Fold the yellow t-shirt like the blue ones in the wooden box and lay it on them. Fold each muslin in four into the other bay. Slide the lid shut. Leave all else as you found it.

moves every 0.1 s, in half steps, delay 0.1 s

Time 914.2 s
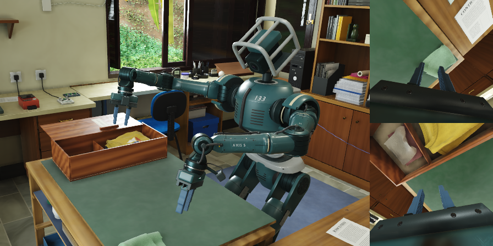C519 R439635623488596474594519527037e481602700 L505659496474594477464468412035e594607520

R553490462478522491504 L484508514512470508500
R553496462476522490500 L484508514510470507500
R552500459473522491505 L483508516509470509500
R554502460473522491500 L483510516511470510500
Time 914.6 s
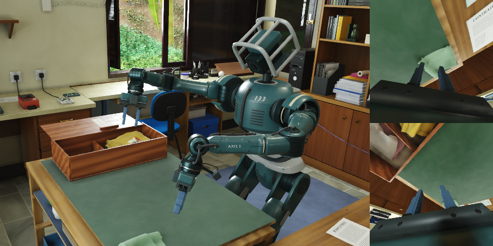C519 R451633615488591460599516507042e482603704 L502661500474594478487474404035e591609521

R555502458473520491500 L481510515511470510500
R553502457472518493500 L481512515511470510500
R556504456471518495500 L481514515508470511500e490502506
R556506456469520495500 L481514515508472511500
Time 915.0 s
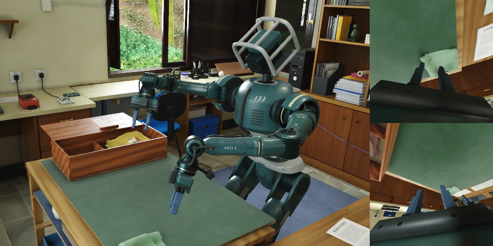C519 R462634606486582445599510489042e483607707 L498663503471594480511482402035e589611522

R555506458470518498503 L481514515508474511500
R555508458470518498500 L482516513509474509500
R556506456470518501500 L481516511507476508500
R556508456471518503500 L482516509505478507500
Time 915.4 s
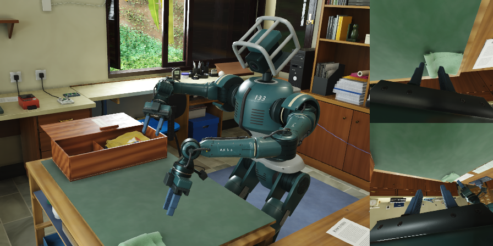C519 R476635595475566429596505471045e483612708 L493667506469593479533490406035e585613524

R556510456471518503500e493524470 L485518508505480507500
R556512456472520506500 L486520506504482506500
R554514455473520509500 L484522505504482506500
R552516455473520509500 L483522503504484506500
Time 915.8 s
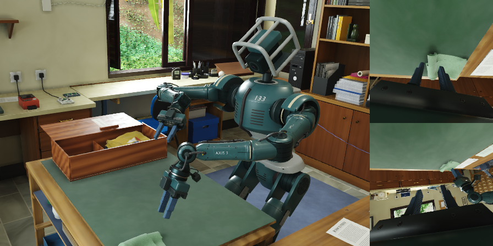C519 R488638586461549422590502457045e481619698 L490671508467592478547495412035e583616526

R551518456475520510500 L483524503504484506500
R549518460476520512500 L486524502503486504500
R545518464478518512500e517554421 L488522501503490504500
R534512472484514510500 L490516502501492503500
